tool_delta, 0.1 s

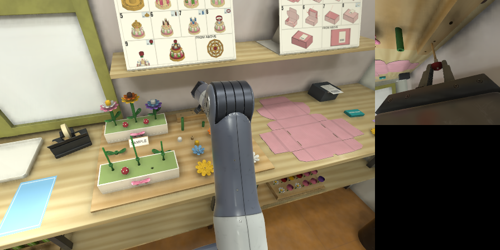R 147 513 784, 40 62 68, -86 0 51, 25. Base. Head -14 41. Camera 634, 0 66 75, 100 0 0

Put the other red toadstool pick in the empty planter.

R512472474500500500494 B500500500
